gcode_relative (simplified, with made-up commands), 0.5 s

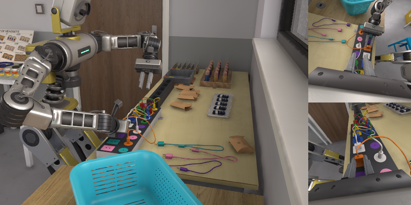R 310 -116 802, 2 88 -48, 100 -1 1, 22. L 372 5 949, -2 -67 -74, -100 3 0, 22. Base. Camera 699 -1176 1320, -22 91 -34, 97 23 0

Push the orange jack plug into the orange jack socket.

T1 G91 G1 X-0.9 Y-0.2 Z-6.0 A0.0 B0.0 C0.0 S0.2
